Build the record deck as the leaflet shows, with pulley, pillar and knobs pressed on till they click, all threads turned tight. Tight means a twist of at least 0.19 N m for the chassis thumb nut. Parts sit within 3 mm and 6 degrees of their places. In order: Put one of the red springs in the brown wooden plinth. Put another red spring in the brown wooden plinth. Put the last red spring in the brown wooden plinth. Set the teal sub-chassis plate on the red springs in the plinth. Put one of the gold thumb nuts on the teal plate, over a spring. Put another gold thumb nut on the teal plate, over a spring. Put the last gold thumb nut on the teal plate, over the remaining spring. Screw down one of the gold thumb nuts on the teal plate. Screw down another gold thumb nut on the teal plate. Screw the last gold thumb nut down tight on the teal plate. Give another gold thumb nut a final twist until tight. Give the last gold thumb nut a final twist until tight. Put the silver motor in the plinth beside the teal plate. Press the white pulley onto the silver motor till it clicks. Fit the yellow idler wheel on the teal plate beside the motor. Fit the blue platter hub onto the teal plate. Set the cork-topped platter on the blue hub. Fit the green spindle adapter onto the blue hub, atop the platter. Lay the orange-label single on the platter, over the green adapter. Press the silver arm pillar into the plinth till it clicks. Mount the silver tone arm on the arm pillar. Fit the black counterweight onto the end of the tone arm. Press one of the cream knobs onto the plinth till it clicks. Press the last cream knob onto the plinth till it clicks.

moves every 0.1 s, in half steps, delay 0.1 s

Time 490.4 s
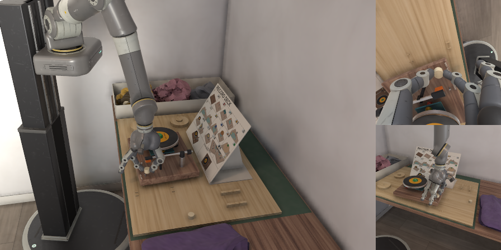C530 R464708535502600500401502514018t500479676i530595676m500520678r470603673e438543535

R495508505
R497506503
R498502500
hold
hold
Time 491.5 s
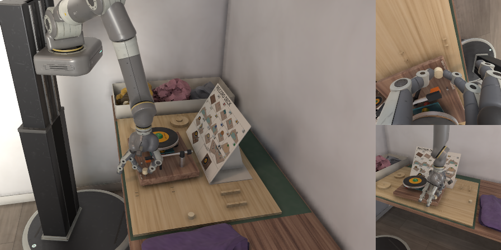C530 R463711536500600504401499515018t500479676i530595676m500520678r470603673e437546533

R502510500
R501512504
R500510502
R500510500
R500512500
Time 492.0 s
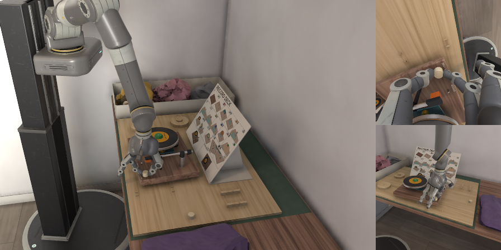C530 R463714535501600506401500515018t500479676i530595676m500520678r470603673e434550528

hold
R500500500
hold
hold
hold
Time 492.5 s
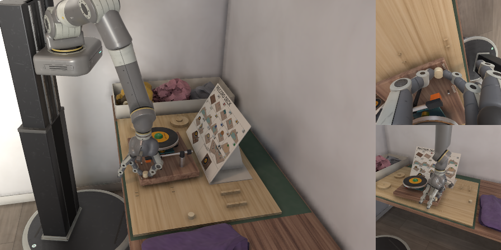C530 R464714535501600506401500515018t500479675i530595676m500520678r470603673e434551528

hold
hold
hold
Rt500519492i500503499m500470485r500507496
Rt500529486m500456474
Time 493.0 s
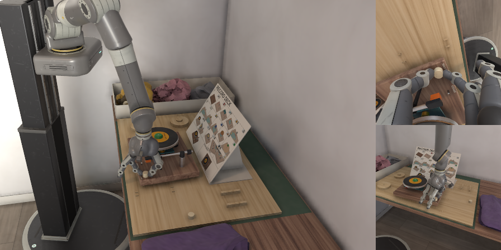C530 R464714535501600506401500515018t500479675i530596676m500520678r470603673e434551528

R500502500t500530485i500501500m500455473r500506496
R500504500i500498501r500503498
R500508500
R500512500i500498501
R500514500
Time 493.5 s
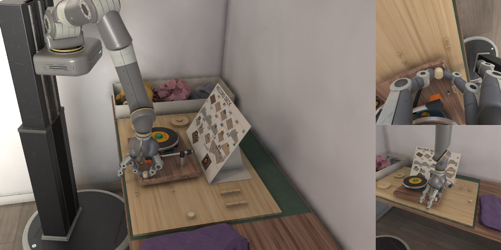C530 R464715535501600506401500515016t500480675i530596676m500520677r470606672e434551528

R500518500
R500522500
R498524500
R502502500
R500500500
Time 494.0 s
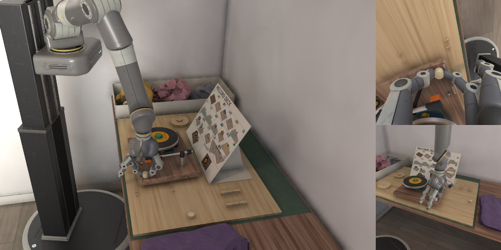C530 R464715535501600506401500515016t500480674i530595676m500520677r470606672e435551528

hold
hold
hold
hold
hold
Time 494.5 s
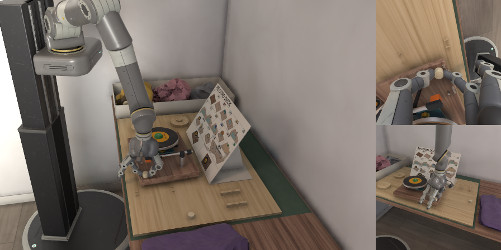C530 R464715535500600506401500515016t500480674i530595676m500520677r470606672e434551528

Rt500521491m500467484r500501499
Rt500506498m500490497
Rt500499500m500501500r500501500
Rt500498500m500502500
R498504500t500497500m500502500
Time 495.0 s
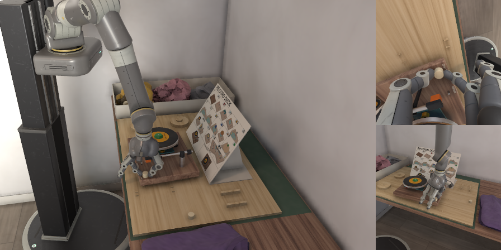C530 R464715535501600506401500515021t500478675i530595676m500522677r470605672e434551528

Rt500497500m500502500
R498502500t500497500
Rt500497500m500502500
Rt500497500m500502500
hold
R500496500t500497501
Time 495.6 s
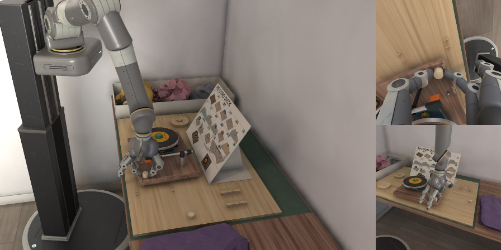C530 R463715535501600506401500515025t500476674i530595676m500524677r470606671e434551528

R500478500
R503460497i500510495r500506496
R512454487i500517491m500501501r500512491
R529460473t500498501i500518489r500513491
R554476447498498500500i500514490m500501501r500512491
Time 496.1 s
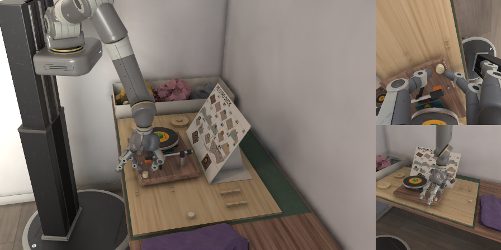C530 R467706532501600506401500515029t500473675i530610669m500526678r470616665e428546526

R574494425i500511492r500508493
R586510414498498500500i500511491r500505496
R591522409496498501500r500503497
R591528409496498499500r500505496
R587530413496498499500
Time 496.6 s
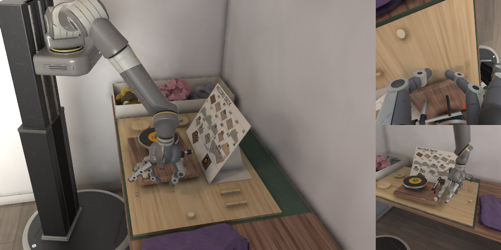C530 R487708512499600504401499512031t500472676i530623658m500526678r470621660e427558520

R579530419496498499500i500501499r500503497
R569530432495498497500
R554524447
R542518460496500499500
R529512473
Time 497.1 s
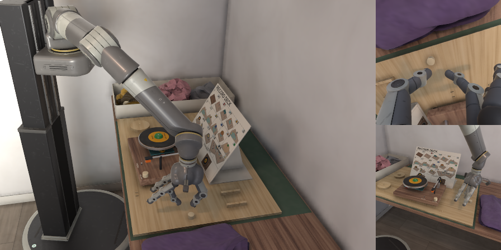C530 R505715493499600502401499511031t500472676i530624657m500526678r470625657e434582520

R515508486496500499500e500528500
R507504494e493516495
R503502495e500504500
hold
hold
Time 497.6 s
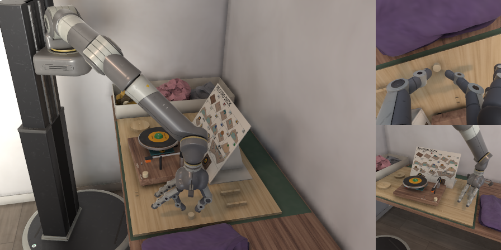C530 R509716490500600500401500511031t500472676i530625657m500526678r470625657e435589521

hold
hold
hold
R500514502
R502526502
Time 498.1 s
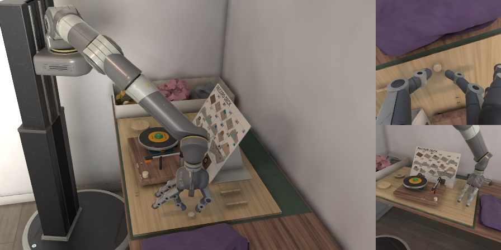C530 R509717490500600500401500511031t500472676i530625657m500526678r470625657e435589521

R502532500
R502530500
R500522500
R500514500
R500506500
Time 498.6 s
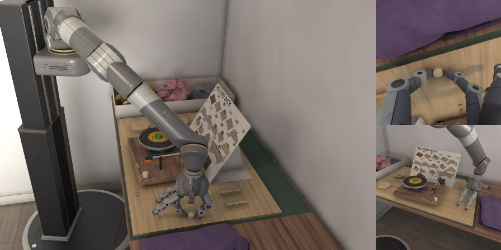C530 R509724490500600500401500511031t500472676i530625657m500526678r470625657e437596523

hold
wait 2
Rt500505500m500495500
hold
Rm500495500
Rt500505500m500495500
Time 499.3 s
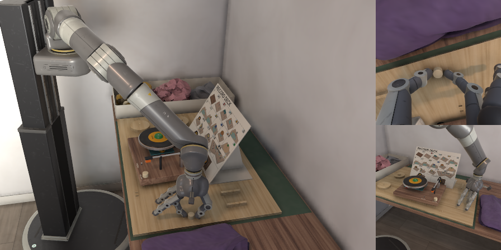C530 R509725490500600500401500511025t500475676i530625657m500523678r470625657e437596523

Rt500505500m500495500
Rt500503499i500499501m500494498r500498501
Rt500507497i500494505m500487495r500493506
Rt500510495i500493506m500482492r500493506
Ri500492506r500492506
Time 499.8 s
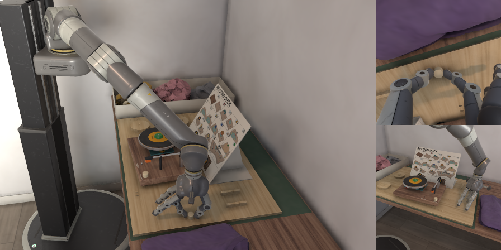C530 R509724490500600500401500511019t500478676i530622659m500520678r470621660e437596523

Rt500512496i500492506m500482493r500492506
Ri500492506r500492506
Ri500492505r500492505
Ri500492505r500492505
Rt500511496i500492505r500492505
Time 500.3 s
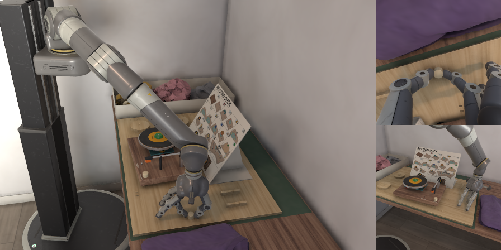C530 R509725490500600500401500511018t500478675i530609668m500520678r470609669e437597523

R500490500i500492505r500492505
R500474500i500492505r500492504
R493458508500498500500i500492504r500493504
R480452523500496500500
R468448540500494500500r500496502
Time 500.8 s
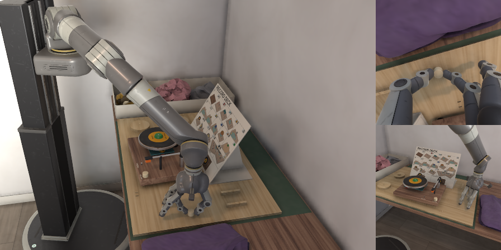C530 R508718491500600500401500510018t500478675i530598675m500519678r470598675e435587521

R455444557502492500500i500497501r500498501
R447440569502490502500
R439438579500488502500
R433440586500486502500
R429446589502486502500
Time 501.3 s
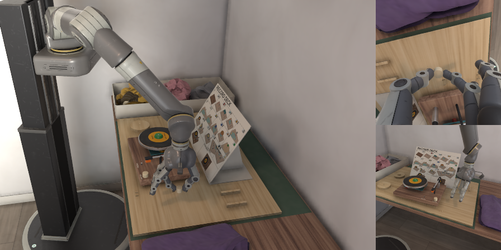C530 R494702509500600499400500501018t500478675i530594676m500519678r470596676e426558520

R430452591502488502500
R428458593502488502500
R429468595502486502500
R427478598503484503500
R427494596503486503500
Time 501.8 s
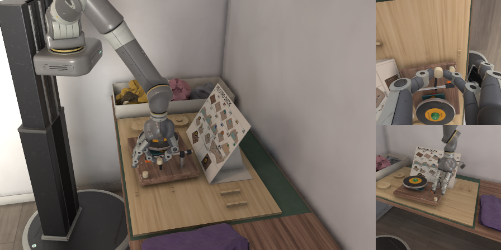C530 R476691531501600500401501490018t500478675i530594676m500519678r470596676e422540526

R431518589500488502500e532476536
R443542576500488502500e552502532
R459560554502492502500e562530521
R475566534502494502500e550548503
R485558518e530552487
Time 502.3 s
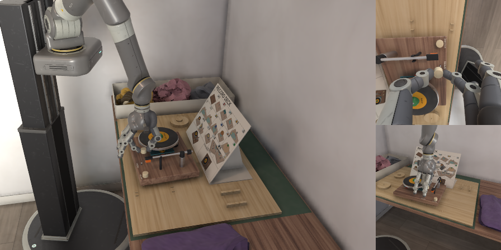C530 R459700554499600501402499478018t500478675i530594676m500519678r470596676e435539535

R492544508
R497530503
R500520500
R500510500
hold
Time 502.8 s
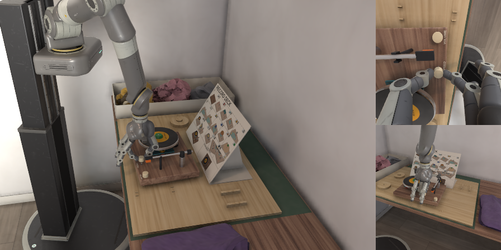C530 R457710555499600501403499477018t500478675i530594676m500519678r470596676e437547532

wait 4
R500500500
hold
hold
R502502500
R502506498498500500500
R502510498
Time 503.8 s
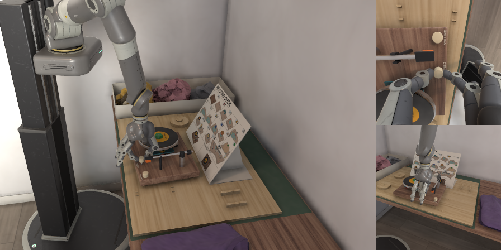C530 R458710555499600501403499477018t500478675i530594676m500519678r470596676e438547532

R502510500
R500510500
R500510500
R500512500
R500512500
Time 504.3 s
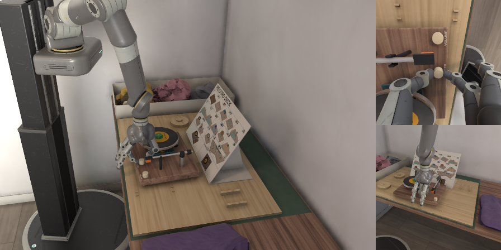C530 R458713555499600500403499478018t500478675i530594676m500520678r470596676e439551531

R500510500
R500506500
hold
hold
R500500500
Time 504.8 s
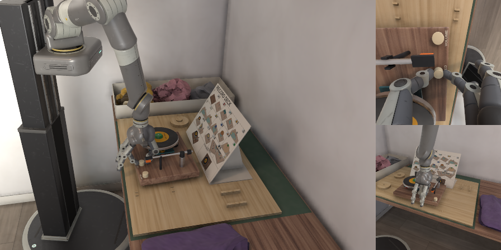C530 R458715555499600500403499477018t500478675i530594676m500520678r470596676e439552531

hold
hold
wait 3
Rt500519493i500504498m500471487r500502498
Rt500528486m500457476
R500502500t500530485i500502499m500455474r500501499
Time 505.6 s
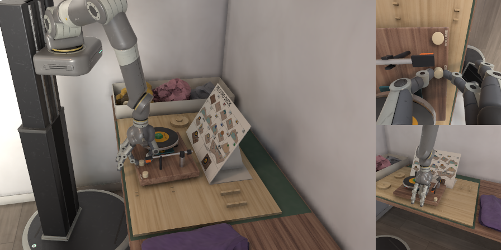C530 R458714555499600500403499477017t500479675i530596676m500519678r470596676e439552531

R500504500i500499501r500499500
R500508500t500529486r500498501
R500510498i500498501
R500514498
R500520498
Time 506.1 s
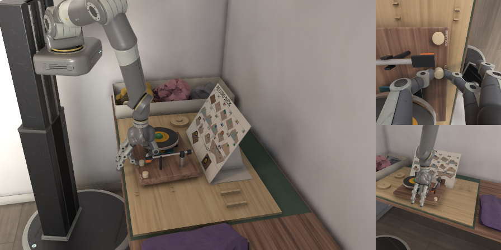C530 R458715555499600500403499477016t500480674i530595676m500520677r470595676e439552531

R498524498
R500500500
hold
hold
R500502500
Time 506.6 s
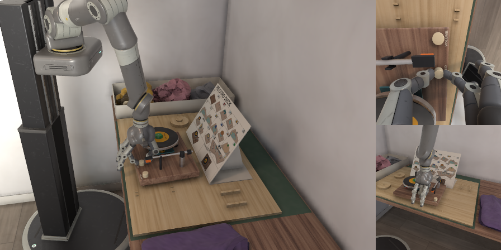C530 R458715555499600500403499477016t500480674i530595676m500520677r470595676e439552531

hold
hold
R498500498t500521491m500466484
Rt500506498m500489497
Rt500499500m500501500
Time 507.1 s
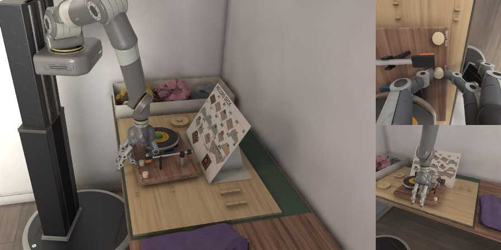C530 R458715555499600500403499477016t500480674i530595676m500520677r470595676e439552531

R500500500t500498500m500502500
R500486500t500497500m500503500
R500470500t500497500m500503500
R498472500
R498484500498500502500i500507497m500502500r500507497
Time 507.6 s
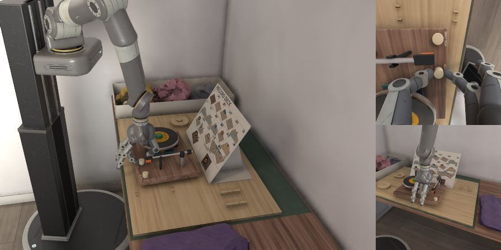C530 R458711555499600500403499478024t500476675i530595676m500523678r470595676e439548533

R500494498499500504500t500498501i500518490m500502500r500516492
Rt500497501i500520488r500517491
Ri500518488r500516490
Ri500513490r500514489
Rt500504500i500510492m500496500r500512490
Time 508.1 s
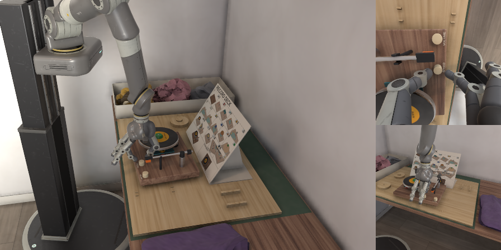C530 R457709555497600499403497477030t500473676i530616664m500526678r470614665e440545536

Rm500495500
Ri500504497m500495500
Rt500504500m500495500
Rt500504500m500495500
Rt500504500m500495500
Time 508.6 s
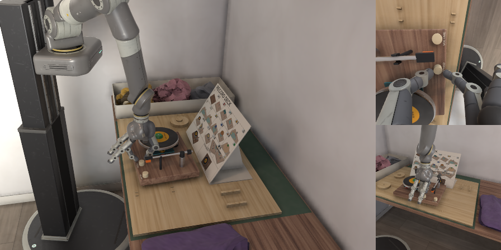C530 R457709555497600499403497477020t500477676i530625657m500521678r470624657e440545536

Rt500504500m500495500
Rt500504500m500495500
Rt500504500m500495500
Rt500504500m500495500
Rt500504500m500495500
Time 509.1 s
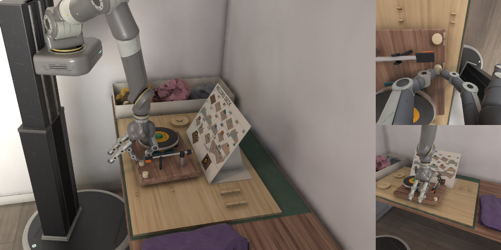C530 R457709555497600499403497477006t500483676i530625657m500513678r470624657e440545536

Rt500504501m500495500
Rt500504501m500496500
Rt500505500
Rt500504499i500499501m500494498
Rt500513494i500497503m500479490r500496504
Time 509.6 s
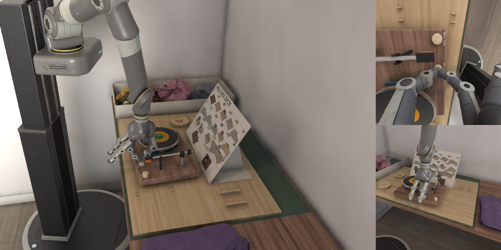C530 R457709555497600499403497477000t500488676i530625657m500508679r470624657e440545536

Rt500509496i500492506m500486493r500493506
Rt500503499i500491507m500495498r500493506
Rt500502499i500492506m500496498r500492506
Ri500492506m500496498r500492506
Ri500492505r500493505
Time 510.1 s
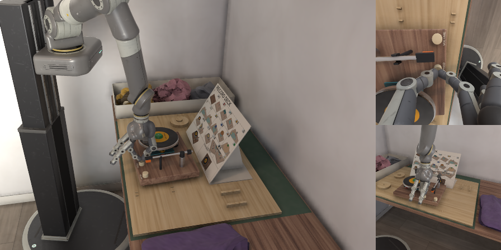C530 R457709555497600499403497477000t500488676i530615665m500508678r470616664e440545536

Ri500495503r500495503
Rt500502498
R500504500i500501500m500496498
R500508500i500501499r500501500
R500510500t500502499
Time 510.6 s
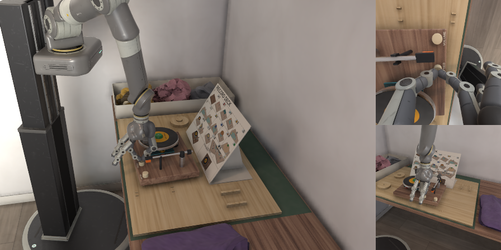C530 R457710555497600499403497477000t500488675i530610668m500507678r470609668e440546536

R500512500
R500514500t500513494i500502499m500480490r500500499
R502518500t500524488i500499501m500465479
R502522502t500531482i500495504m500456470r500496502
R500524500t500530483i500492505m500458471r500492505
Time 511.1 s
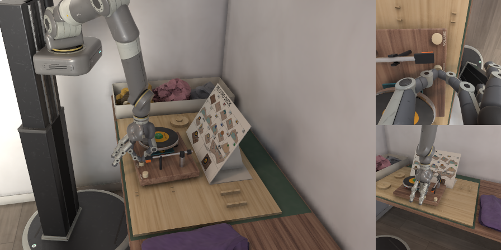C530 R458711555497600499403497477000t500489675i530609669m500505675r470610668e441547535

R500500500i500492505m500458472
Rt500530484i500493504r500492505
Ri500494503m500458471r500492504
hold
Ri500496502
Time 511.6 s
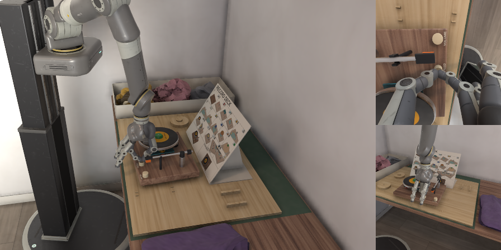C530 R458711555497600499403497477000t500489675i530599674m500505676r470598675e441547536

Ri500496501r500497501
R500500500
Ri500498501
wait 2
R500500500
hold
Rt500529483m500459471
Rt500528483
Rt500527483m500460471
Rt500517488i500507497m500472481r500507497
Rt500496497i500517491m500500496r500520489
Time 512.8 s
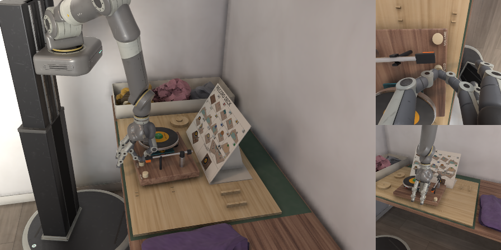C530 R458711555497600499403497477000t500489675i530595677m500505676r470594676e441546536

Rt500479501i500522486m500523502r500522487
Rt500477502i500518488m500528504r500522484
Rt500482502i500514490m500523504r500514489
Rt500491501i500510492
Rt500498500m500502500
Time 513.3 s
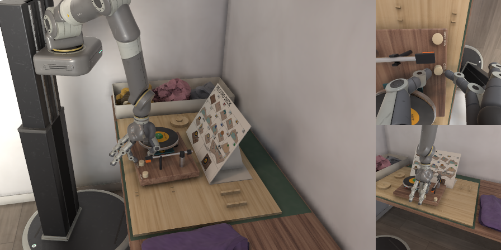C530 R458711555497600499403497477038t500468675i530621660m500530678r470622658e441546536

hold
Rt500501500m500499500
Rm500498500
hold
Rt500501501
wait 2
R498500500t500502500m500499500
hold
R498484500
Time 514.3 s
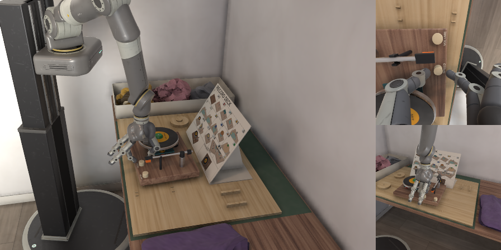C530 R458711555497600499403497477036t500469676i530623658m500529678r470624657e441547536

R498462498
R491434498
R481414496e457416526
R478410495e438416516
R476416493e428428510
